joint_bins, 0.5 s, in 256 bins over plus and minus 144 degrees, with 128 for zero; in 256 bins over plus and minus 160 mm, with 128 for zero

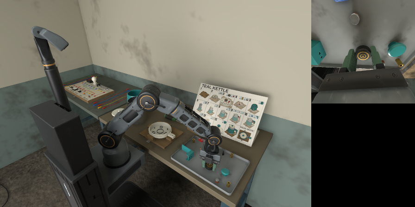R joints 62 38 91 0 51 -72, 298 -445 31, 1 0 -100, 17 -99 0, 38. Torso joints 395. Base. Camera -334 -654 736, 67 57 -47, 63 -78 -6

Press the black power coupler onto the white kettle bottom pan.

122 116 140 128 128 131 0 128 128 128 128
